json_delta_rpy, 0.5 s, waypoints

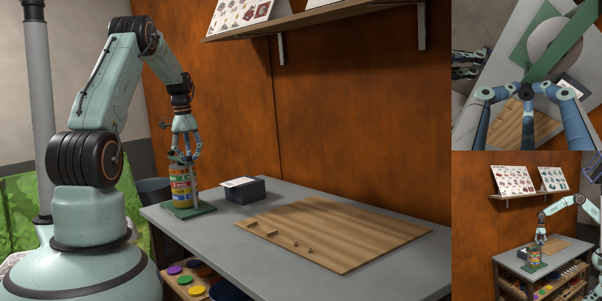R 400 421 212, 0 0 -100, 100 9 0, 20, tips 0 -19 146, 15 9 146, -14 12 146. Base. Camera -178 -878 498, 48 86 -19, 85 -50 -12

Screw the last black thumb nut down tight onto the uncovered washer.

{"arm": {"position": {"x": -1.0, "y": 0.2, "z": 0.1}, "rotation": {"roll": 0.0, "pitch": 0.0, "yaw": -11.3}, "grip": 0.04, "thumb": {"thumb_x": 0.0, "thumb_y": 18.1, "thumb_z": -8.8}, "index": {"index_x": -21.2, "index_y": -12.9, "index_z": -13.4}, "middle": {"middle_x": 18.3, "middle_y": -16.6, "middle_z": -13.0}}}
